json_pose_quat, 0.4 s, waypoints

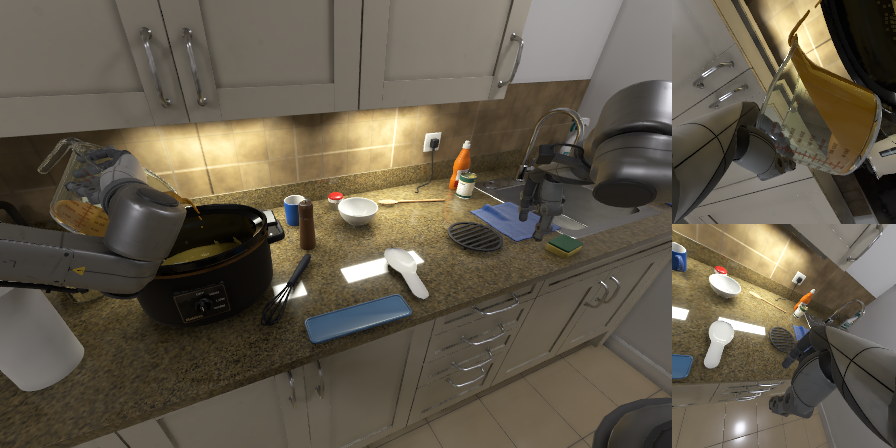R 426 -551 1211, -1 1 -100, 83 -56 -1, 31, tips 13 18 134, 16 84 135, 6 47 80, -11 43 71. L 729 191 1296, 50 87 -5, -85 48 -22, 4, tips 16 -38 135, 23 -51 130, 10 -65 140, -9 -83 132. Base. Camera 140 -37 1497, 78 -32 -53, -38 -92 0
{"right": {"position": [0.426, -0.551, 1.211], "rotation": [0.004, -0.883, -0.469, 0.002], "gripper": 0.031, "thumb": [0.013, 0.018, 0.134], "index": [0.016, 0.084, 0.135], "middle": [0.006, 0.047, 0.080], "ring": [-0.011, 0.043, 0.071]}, "left": {"position": [0.729, 0.191, 1.296], "rotation": [0.631, -0.431, 0.583, 0.277], "gripper": 0.004, "thumb": [0.016, -0.038, 0.135], "index": [0.023, -0.051, 0.130], "middle": [0.010, -0.065, 0.140], "ring": [-0.009, -0.083, 0.132]}, "base": [0.000, 0.000, 0.000]}

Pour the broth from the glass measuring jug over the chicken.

{"right": {"position": [0.425, -0.550, 1.211], "rotation": [0.003, -0.883, -0.469, 0.001], "middle": [0.007, 0.047, 0.079], "ring": [-0.011, 0.043, 0.070]}, "left": {"position": [0.731, 0.188, 1.296], "rotation": [0.658, -0.407, 0.559, 0.298], "gripper": 0.000, "thumb": [0.019, -0.080, 0.113], "index": [0.022, -0.044, 0.127], "middle": [0.004, -0.038, 0.125], "ring": [-0.011, -0.076, 0.130]}, "base": [0.000, 0.000, 0.001]}
